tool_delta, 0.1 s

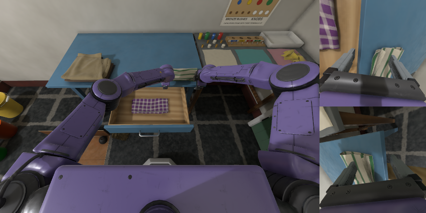R 261 624 567, 0 85 53, 0 53 -85, 92. L 36 624 568, 0 85 53, 0 -53 85, 92. Base. Head 0 60. Camera 1437, 0 87 50, 100 0 0

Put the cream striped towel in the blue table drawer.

R499506513496500500500 L500493513504500500500
